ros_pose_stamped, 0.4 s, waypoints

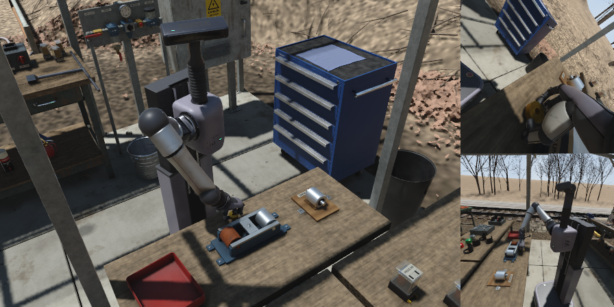R 364 -156 879, 0 1 -100, 17 99 1, 19, tips 14 17 91, 15 60 92, 5 37 53, -9 36 47. Base. Camera 1052 -826 1870, -58 56 -59, 72 69 -4
pose: {position: {x: 0.3637, y: -0.1557, z: 0.8788}, orientation: {x: 0.084, y: 0.996, z: 0.003, w: 0.001}}
gripper: {position: 0.0189}
thumb: {thumb_x: 0.0135, thumb_y: 0.0171, thumb_z: 0.0909}
index: {index_x: 0.0148, index_y: 0.0596, index_z: 0.0922}
middle: {middle_x: 0.0051, middle_y: 0.0375, middle_z: 0.0526}
ring: {ring_x: -0.0088, ring_y: 0.0358, ring_z: 0.0468}
base: {forward: 0.0000, left: 0.0000, turn_left: 0.000}

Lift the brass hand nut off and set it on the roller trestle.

pose: {position: {x: 0.3634, y: -0.1565, z: 0.8574}, orientation: {x: 0.126, y: 0.992, z: 0.000, w: 0.001}}
gripper: {position: 0.0040}
thumb: {thumb_x: 0.0135, thumb_y: 0.0249, thumb_z: 0.0882}
index: {index_x: 0.0160, index_y: 0.0497, index_z: 0.0884}
middle: {middle_x: 0.0051, middle_y: 0.0373, middle_z: 0.0528}
ring: {ring_x: -0.0088, ring_y: 0.0355, ring_z: 0.0468}
